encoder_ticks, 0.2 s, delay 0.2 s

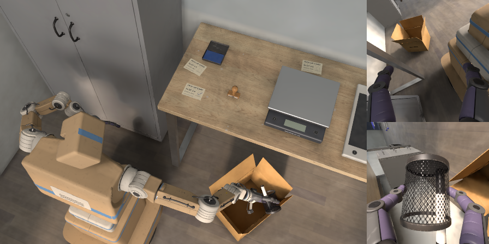R joints -3 86 -30 75 -16 -41 -29, 308 -842 621, 26 -79 -56, 3 58 -81, 72, tips 0 -47 146, 0 42 146. L joints 53 42 -43 131 -71 2 136, 291 62 725, -7 -78 -62, -90 32 -30, 126, tips 0 75 146, 0 -74 147. Torso joints 262. Camera -321 -661 2439, 43 20 -88, 38 -92 -2
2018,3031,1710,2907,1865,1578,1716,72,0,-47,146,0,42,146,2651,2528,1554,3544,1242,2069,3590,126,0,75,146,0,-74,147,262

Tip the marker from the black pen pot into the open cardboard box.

2184,2939,1641,2838,1848,1459,1445,57,0,-32,145,0,20,143,2647,2528,1552,3541,1243,2067,3585,126,0,75,146,0,-74,147,264
